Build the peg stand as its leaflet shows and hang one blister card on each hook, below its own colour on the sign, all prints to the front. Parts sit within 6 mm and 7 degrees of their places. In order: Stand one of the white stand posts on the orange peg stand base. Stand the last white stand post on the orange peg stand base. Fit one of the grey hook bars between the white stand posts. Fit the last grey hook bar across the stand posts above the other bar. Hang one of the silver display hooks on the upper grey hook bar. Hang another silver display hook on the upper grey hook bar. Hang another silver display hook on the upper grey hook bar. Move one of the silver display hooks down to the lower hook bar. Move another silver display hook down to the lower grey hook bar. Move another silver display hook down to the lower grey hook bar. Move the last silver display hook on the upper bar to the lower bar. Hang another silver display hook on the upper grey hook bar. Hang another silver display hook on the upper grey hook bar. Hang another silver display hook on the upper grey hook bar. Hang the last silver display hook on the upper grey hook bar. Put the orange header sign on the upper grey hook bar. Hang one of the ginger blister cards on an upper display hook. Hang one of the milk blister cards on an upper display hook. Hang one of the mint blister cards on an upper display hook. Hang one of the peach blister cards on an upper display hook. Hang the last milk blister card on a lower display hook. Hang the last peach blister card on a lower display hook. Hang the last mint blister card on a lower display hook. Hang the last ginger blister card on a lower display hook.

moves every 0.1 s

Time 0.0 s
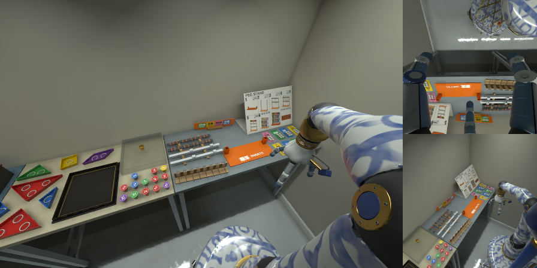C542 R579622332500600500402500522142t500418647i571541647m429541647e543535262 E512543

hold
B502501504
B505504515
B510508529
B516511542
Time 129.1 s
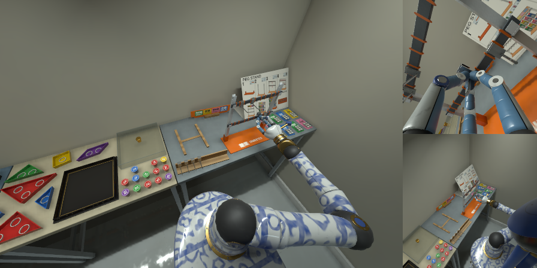C548 R583643410464495593496600504000t500492646i507503646m494504646e604628272 E478548

hold
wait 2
R498501503498501499500
R496502506496501498500
R496503507495501499500
R497504506496502499500
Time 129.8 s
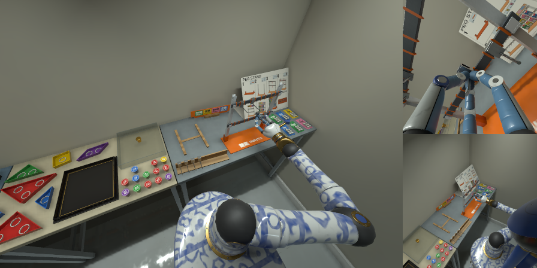C548 R582645412465501594498600498000t500492646i507503646m494504646e604625274 E478548

R498508503
R499512501m508494495
R500512500501500501500
R500510499502500501500
R500508498503500501500
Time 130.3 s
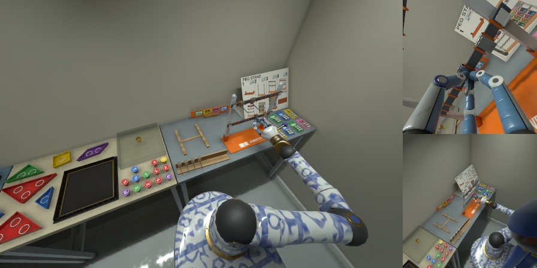C548 R581650412466500594497600499000t500492646i507503646m493503646e604630274 E478548

R500507499503500501500
R501505499
R501502499
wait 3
Rt500504498i496497497m504497497
Rt500501500i499500500m501500500
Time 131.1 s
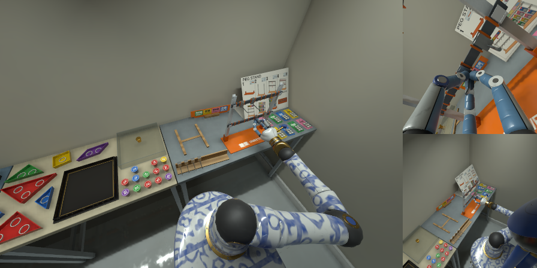C548 R582652412466498594497600501000t500491646i507503646m493504646e603633274 E478548

Rt500499500i501501500m499500500
Rt500498500i501501500m499501500
Rt500498499i502501499m498501499
Rt500497500i503501500m498501500
Rt500492500i508505500m492505500
hold
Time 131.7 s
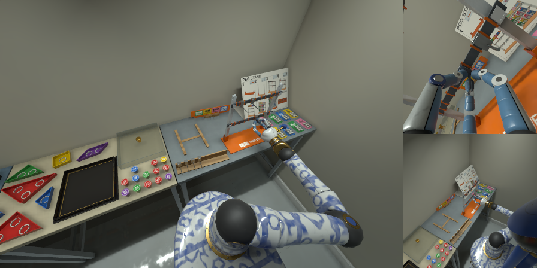C548 R582652412466498594497600501013t500485646i512507646m488507646e603633274 E478548

hold
hold
hold
hold
R504500489
R508500477
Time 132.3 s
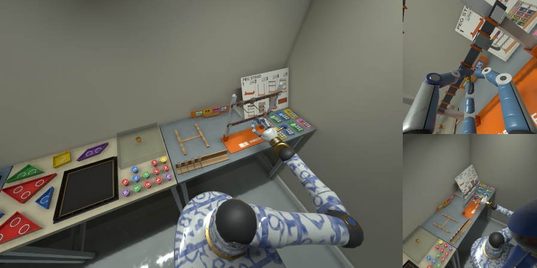C548 R582652410466498594497600501021t500481646i516509646m484509647e603633272 E478548

R511500470
R511498469499499500500
R505488471498497500500
R498476475498496499500
R488467486
